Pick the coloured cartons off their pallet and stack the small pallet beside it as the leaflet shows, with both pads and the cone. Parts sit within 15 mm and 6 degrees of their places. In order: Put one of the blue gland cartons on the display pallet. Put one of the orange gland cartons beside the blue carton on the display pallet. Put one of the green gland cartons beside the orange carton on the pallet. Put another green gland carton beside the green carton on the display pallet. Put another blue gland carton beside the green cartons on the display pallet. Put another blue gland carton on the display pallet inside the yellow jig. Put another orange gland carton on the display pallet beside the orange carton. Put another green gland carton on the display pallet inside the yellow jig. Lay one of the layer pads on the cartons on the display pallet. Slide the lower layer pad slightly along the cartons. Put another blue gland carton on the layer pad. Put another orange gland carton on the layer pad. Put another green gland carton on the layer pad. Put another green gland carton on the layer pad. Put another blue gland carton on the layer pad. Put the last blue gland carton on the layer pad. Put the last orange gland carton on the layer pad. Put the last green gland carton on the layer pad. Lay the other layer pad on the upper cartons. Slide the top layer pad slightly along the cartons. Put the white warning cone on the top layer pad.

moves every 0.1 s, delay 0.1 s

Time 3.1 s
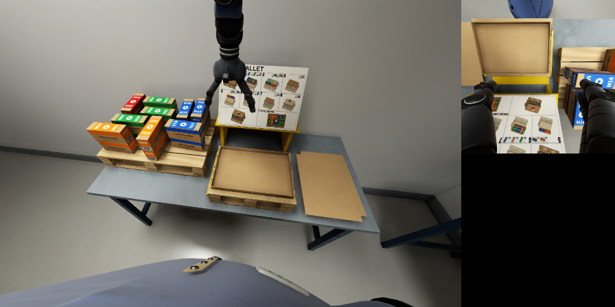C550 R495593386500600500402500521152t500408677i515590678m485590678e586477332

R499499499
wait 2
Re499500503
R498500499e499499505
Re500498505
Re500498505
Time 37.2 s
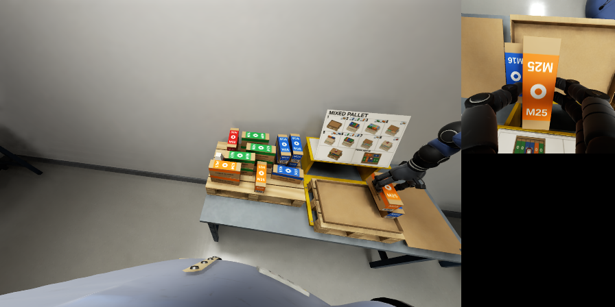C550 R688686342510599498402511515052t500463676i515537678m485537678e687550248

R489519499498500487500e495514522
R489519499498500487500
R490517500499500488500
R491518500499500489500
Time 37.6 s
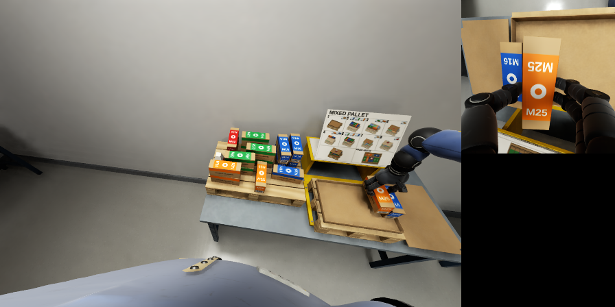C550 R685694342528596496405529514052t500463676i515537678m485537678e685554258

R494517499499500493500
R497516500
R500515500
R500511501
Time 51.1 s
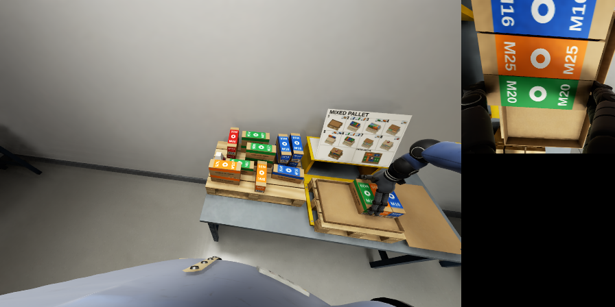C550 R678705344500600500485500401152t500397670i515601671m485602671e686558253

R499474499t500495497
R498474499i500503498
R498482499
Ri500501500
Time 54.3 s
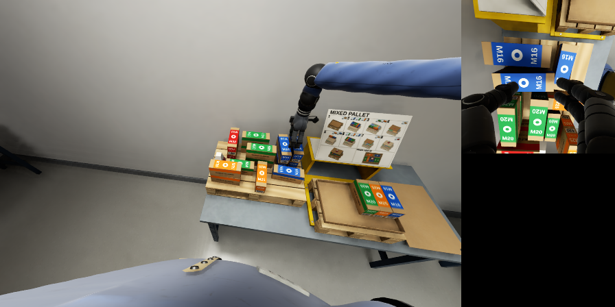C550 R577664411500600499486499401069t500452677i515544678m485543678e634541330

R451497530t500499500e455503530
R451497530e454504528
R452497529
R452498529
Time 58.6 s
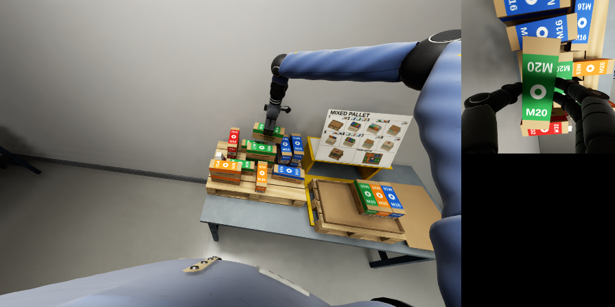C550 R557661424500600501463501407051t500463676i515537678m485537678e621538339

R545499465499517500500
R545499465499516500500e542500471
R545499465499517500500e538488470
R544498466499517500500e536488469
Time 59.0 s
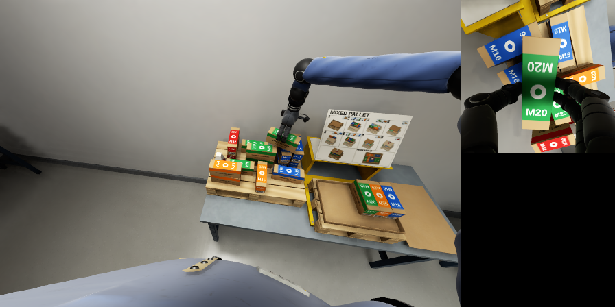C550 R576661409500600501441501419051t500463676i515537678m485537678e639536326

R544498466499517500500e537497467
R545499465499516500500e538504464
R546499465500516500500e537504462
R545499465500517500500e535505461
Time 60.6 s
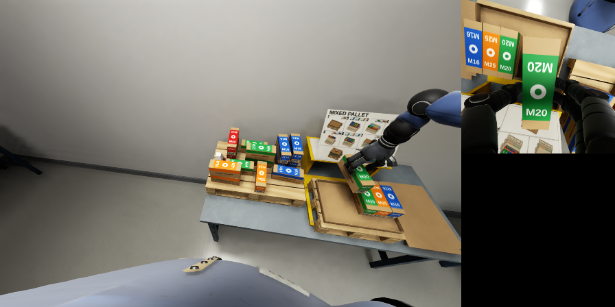C550 R653664353500600501400500506051t500463676i515537678m485537678e686543255

R521534484500507499500e504520487
R511533491
R503524496
hold
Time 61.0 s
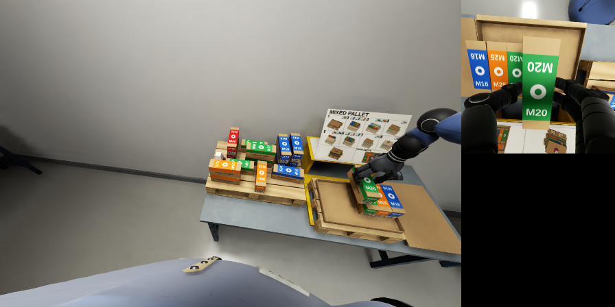C550 R661678347500600500401500515051t500463676i515537678m485537678e687549252

R498500499
hold
hold
R499499498500500501500
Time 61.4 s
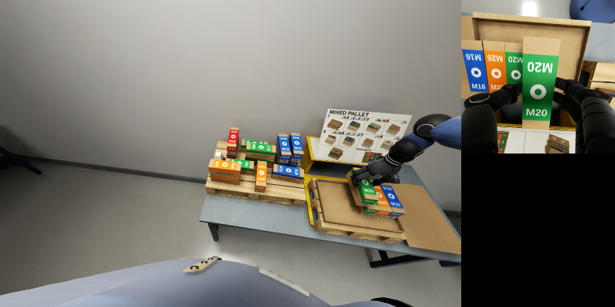C550 R661679347501600500401501515051t500463676i515537678m485537678e687549251

R499501498500501500500
R496506498499501496500
R492511499499500492500
R489515500499500489500
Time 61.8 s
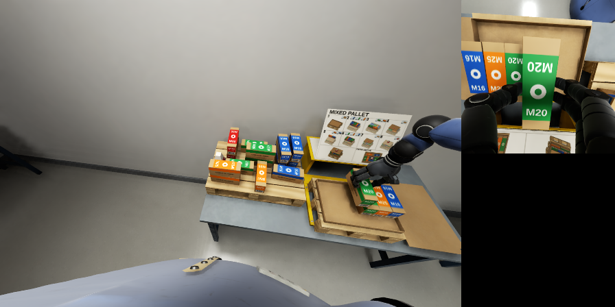C550 R660682346504600499401504516051t500463676i515537678m485537678e686550255

R489517500498500487500
R489518499498500486500
R489518499498500487500
R490518499498500488500e486507537
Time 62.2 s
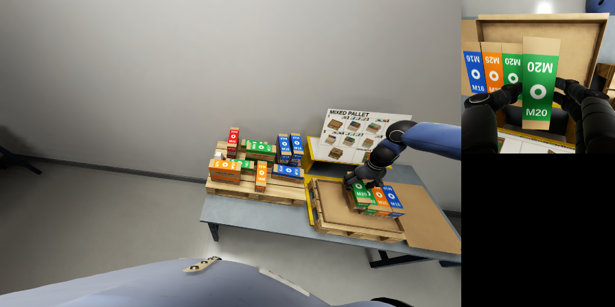C550 R658689346519598497403520515051t500463676i515537678m485537678e683552265

R491517499499500489500
R494517500499500493500
R497517499
R500515500
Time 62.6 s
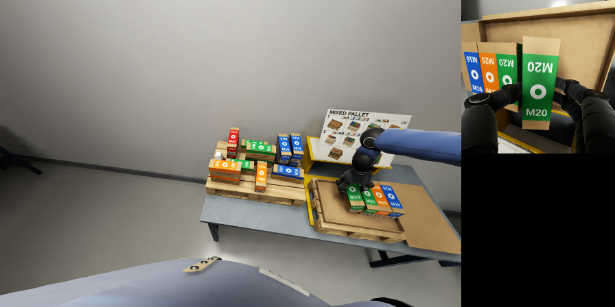C550 R655698346533594495407533515051t500463676i515537678m485537678e678556278

R500511501
R499505501
R498500500
hold
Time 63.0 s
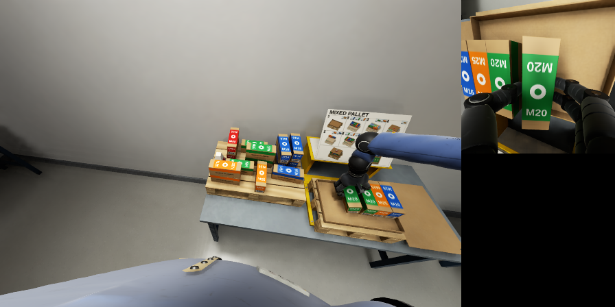C550 R655703347533594494407534515051t500462676i515536678m485536678e677559280

hold
Rt500514497i500489498m500490498
Rt500505499i500496499m500497499
R499499499t500499500i500501500m500501500
Rt500498500i500502500m500502500
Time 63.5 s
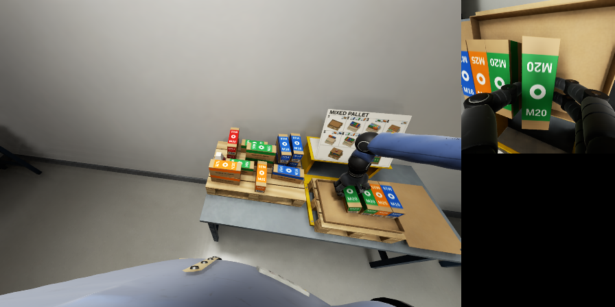C550 R655703347533594495407534515053t500461676i515536678m485536678e677559280

R499498499t500498500i500504500m500504500
R498495500t500497500i500505500m500505500
R495483501t500488500i500512500m500512500
R489472504t500480500i500519500m500519500e501487501
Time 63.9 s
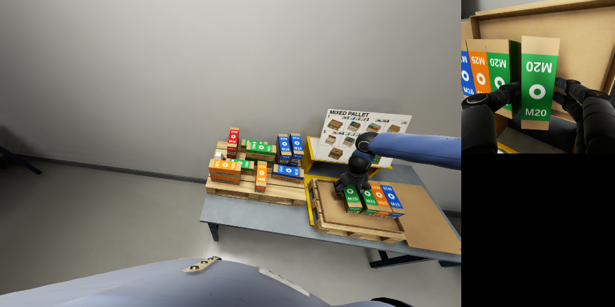C550 R655702347533594494407534515061t500457676i515540678m485541678e677558280

R474472511501500503500t500474499i500525500m500525500e497488507
R459479518501501506500t500476500i500526500m500526500e493493515
R451488523501501507500t500475500i500522500m500522500e488499523
R449494525501501507500t500477500i500526499m500526499e485502527
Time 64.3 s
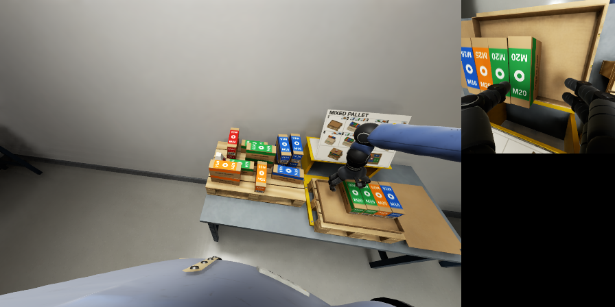C550 R643693353528596496405528516117t500429677i515569679m485568678e674555286

R448496525501501507500t500477496i500529494m500529494
R448495524501501507500t500476490i500527490m500527490
R448495523501501507500t500486493i500517491m500517491
R448496523501501507500t500493495e482505525
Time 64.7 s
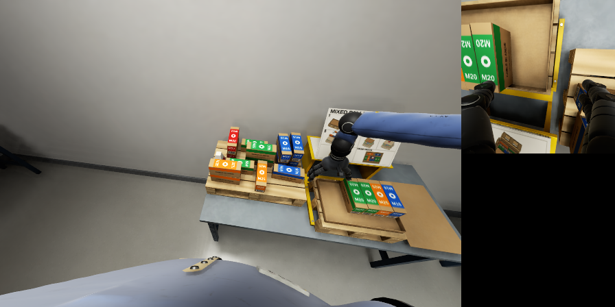C550 R624690362520598497404520517152t500403673i515597674m485597674e669553294

R448496523501501507500t500497498e482504525
R448495525502501508500t500496498e483505522
R449498523502501508500t500497498e482510522
R450494524502501507500e481506522
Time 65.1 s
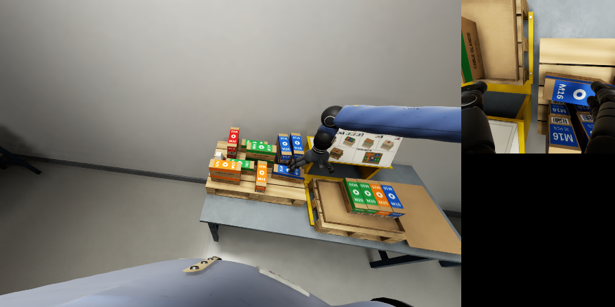C550 R600690374509600498402509519152t500393667i515606668m485606668e659556308

R454497520501501507500e482509520
R462495517501501506500
R478497509
hold
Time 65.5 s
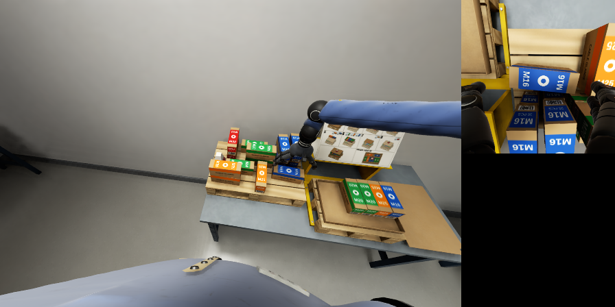C550 R584689382501600499402501521152t500393666i515606668m485606668e653559314

hold
hold
R500512498501502500500
R500525498501503500500
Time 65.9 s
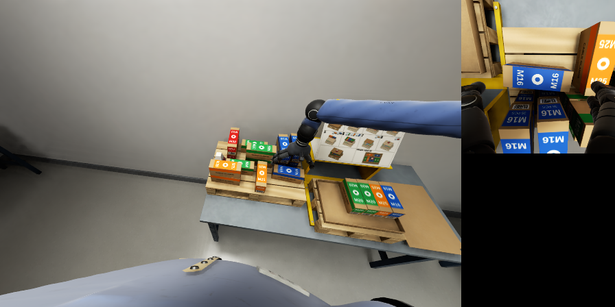C550 R582689383500600500402500521152t500392666i515606668m485606668e653560315

R499531498
R499529499
R499526499e496514502
R499521498
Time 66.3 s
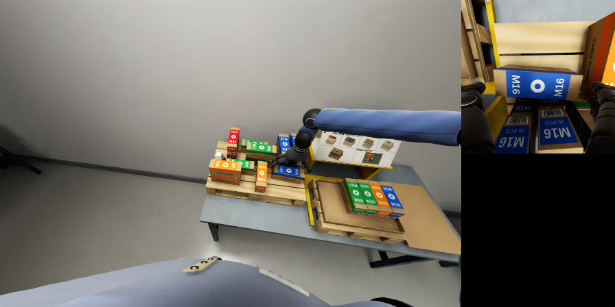C550 R582703382500600500403500524152t500392666i515606668m485606668e651568316

R499511499501501500500
R499503499
hold
hold
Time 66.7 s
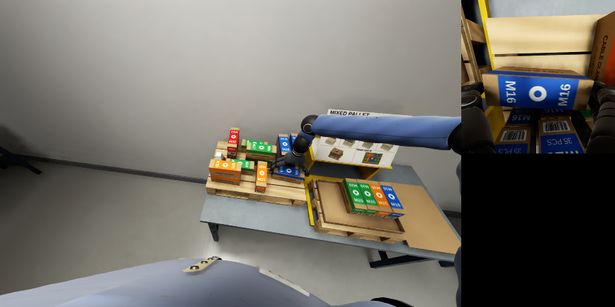C550 R582707382500600501403500524152t500392666i515606668m485606668e651570316

Rt500504503i500494504m500495504
Rm500494504
Rt500504503i500494504m500494504
Rt500504503i500494503m500493504
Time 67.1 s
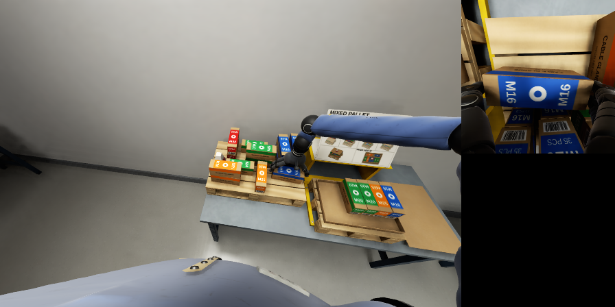C550 R582707382500600501403499524152t500396669i515602671m485602671e651570316

Rt500502501i500497501m500497501
Rt500508504i500493503m500493503
Rt500515507i500489505m500488505
Rt500517508i500487506m500487506
R500497499t500516507
R503489497500498500500i500488505m500487505
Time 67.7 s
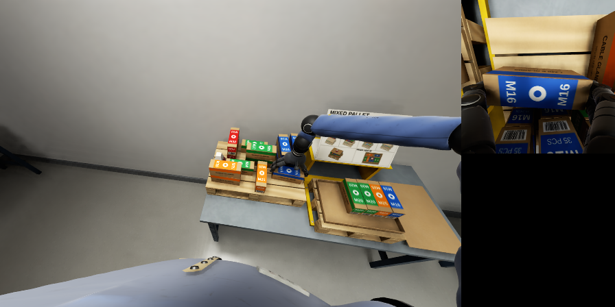C550 R582707382500600501403500524152t500399671i515598673m485598673e651570316

R507479495500496500500i500488505
R512477492500490500500
R517482489500485500500
R522488487500482500500
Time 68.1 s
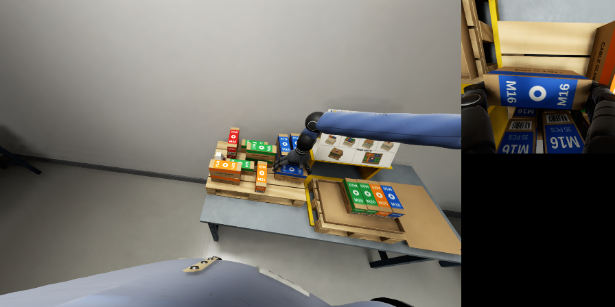C550 R587700380500600501401499514152t500400671i515598673m485597673e656564311

R523489487500481500500e515486484
R524490487500481500500
R525491486499482499500
R525491486499482499500
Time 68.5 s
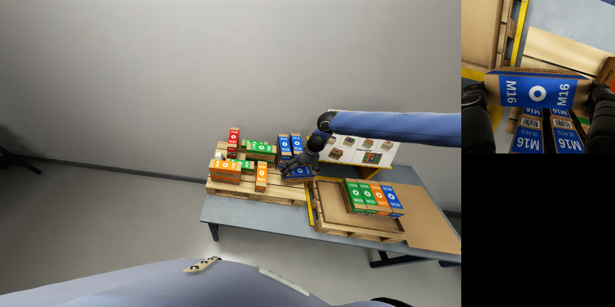C550 R597697375499600501401499486152t500400671i515598673m485597673e663559303

R525491486500482499500
R524490486500481500500
R524490486500481500500e514490480
R524491486500482500500e513490480
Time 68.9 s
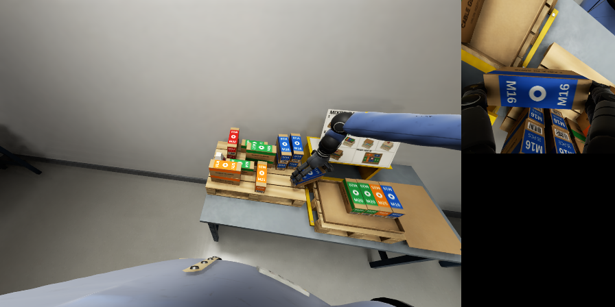C550 R608694369499600500409499459152t500400671i515598673m485597673e669554294

R524491486500482499500e513491481
R525490486500482499500e513491479
R524491486500482500500e513493478
R524490486500482500500e511493478
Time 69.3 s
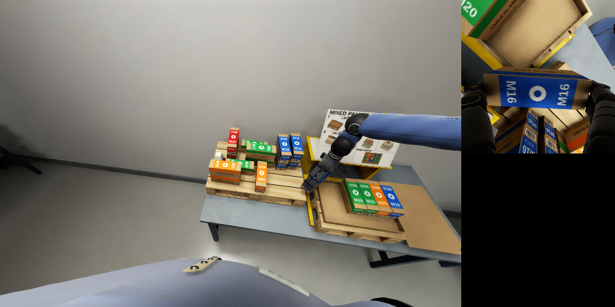C550 R618691363499600501423500436152t500400671i515598673m485597673e674551285

R524491485500481499500
R525491486500481499500
R525489487499482499500
R524491485499482499500
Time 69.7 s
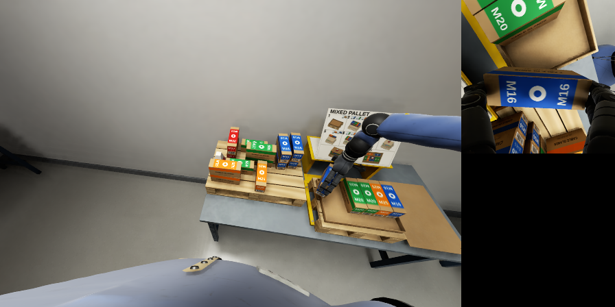C550 R629686358499600501444500417152t500400671i515598673m485597673e679546276

R524491486500482500500e511506474
R524490486500482500500e511507473
R524491486500482500500
R522491487500483499500
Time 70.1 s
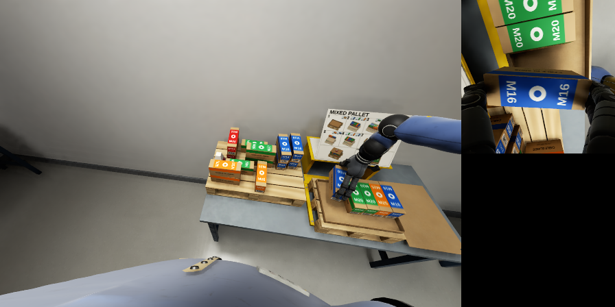C550 R640684352499600500468500405152t500400671i515598673m485597673e683548265

R518492489500486499500
R510494494500492500500
hold
R499498499500500499500
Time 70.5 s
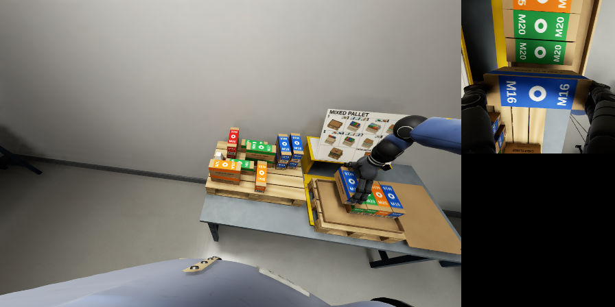C550 R646682349499600500485500401152t500400671i515598673m485597673e685547260

hold
hold
R498498499500500500500
hold
R500498500
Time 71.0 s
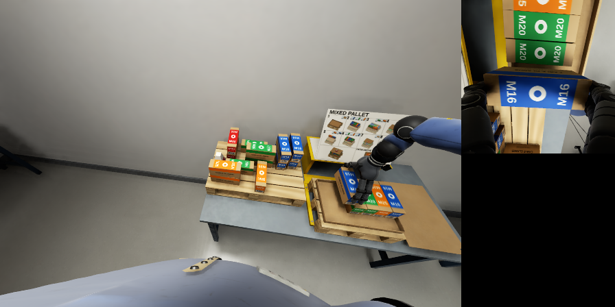C550 R646682348500600500485500401152t500400671i515598673m485597673e685547260

R502499500
R501508499
R500520498
R499530497e497511510
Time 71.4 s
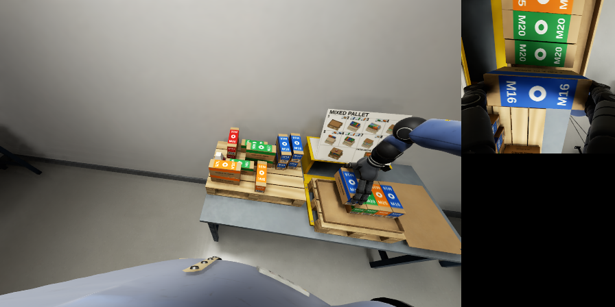C550 R647685349500600500485500401152t500400671i515598673m485597673e685548260

R498535496
R498532498
R499527498
R501518500
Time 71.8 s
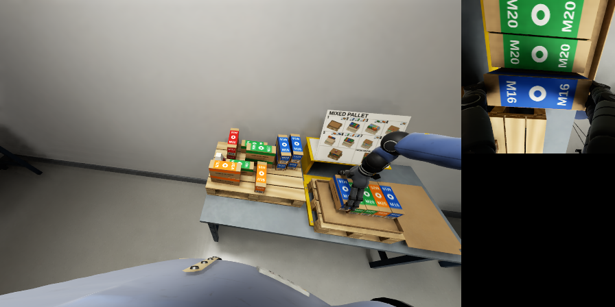C550 R647703348500600500485500401152t500400671i515598673m485597673e683556265

R502514500
R502509501e499511502
hold
hold
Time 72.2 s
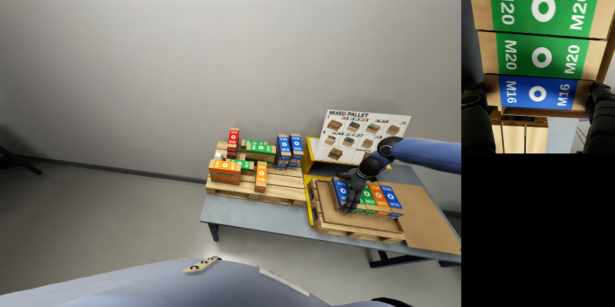C550 R648706348500600500485500401152t500400671i515598673m485598673e683558266

Rt500512505i500487505
hold
Rt500506503i500494503m500494503
Rt500501500i500501500m500501500
Rt500499499i500502499m500502499
R499498499t500498498i500502498m500502498
R499490499t500497498i500502498m500502498
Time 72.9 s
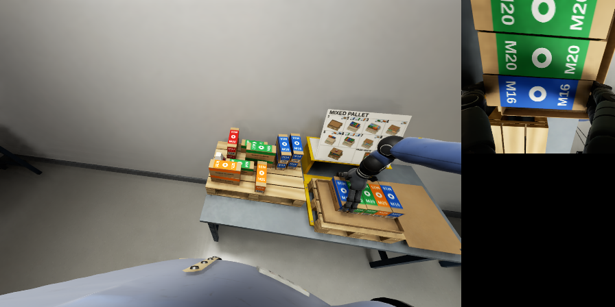C550 R648706348500600499485499401152t500398669i515601672m485600672e683558266

R499476500i500502498m500502498
R496462502i500503497
R492452505t500498499i500504498m500503498
R487449511t500497498m500503498
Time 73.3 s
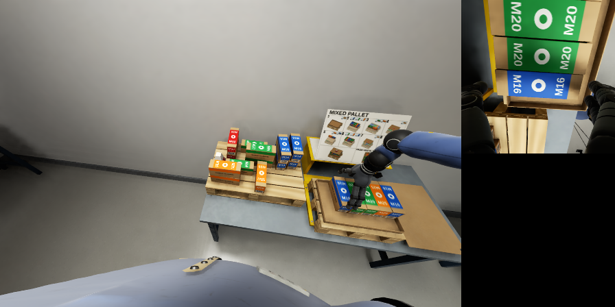C550 R647695349500600501485501401152t500396668i515603669m485602670e684555263

R481453518i500503499m500503499e494482515
R474460525499499500500t500498499m500503499e490483526
R468468530e487486533
R465476533499498500500t500499500e484491538
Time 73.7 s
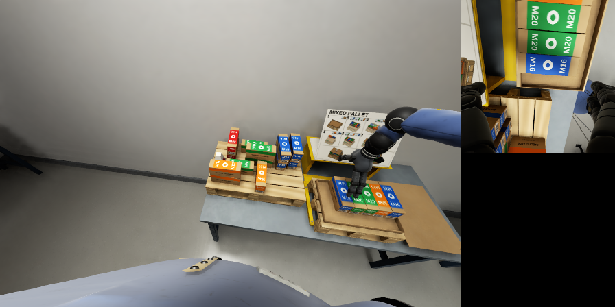C550 R638676360500600501485501401152t500393666i515606668m485606668e681545271

R462482536e481493542
R461487537500499500500e478496544
R461490536500499500500e475497545
R461490536500498500500
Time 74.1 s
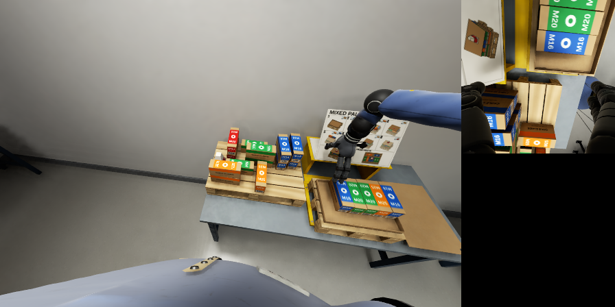C550 R624671373499600500487500401152t500392666i515606668m485607668e675543284

R461491537
R461491537
R461491536501499500500
R461490537501498500500e468496538
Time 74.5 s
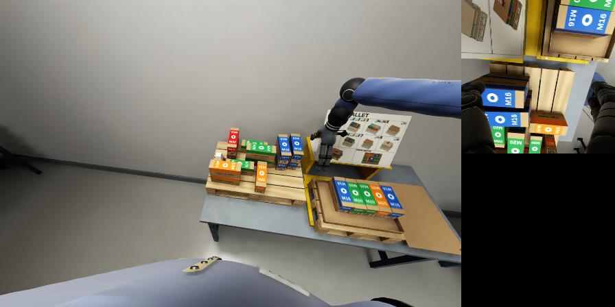C550 R609668389499600500489499401152t500392666i515606668m485607668e663543302

R461490536
R461490537
R461490537501499500500
R462494536500498500500
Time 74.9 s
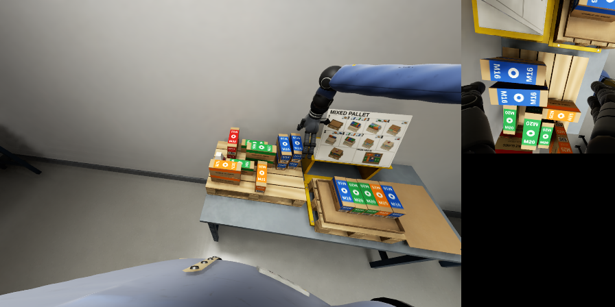C550 R593664405499600500491500400152t500392666i515606668m485607668e650540317

R462499535
R469508528501499500500
R481517516
R493517505
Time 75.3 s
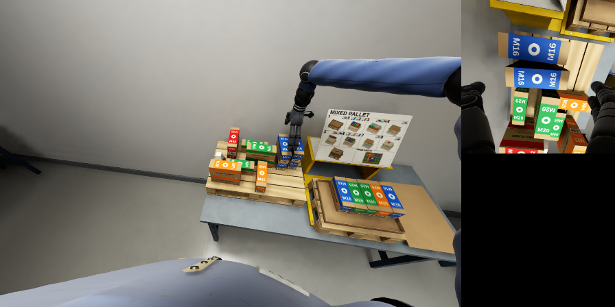C550 R580666418499600499493499400152t500392666i515606668m485607668e634542331

R498509499
R500501499
R499498499
hold
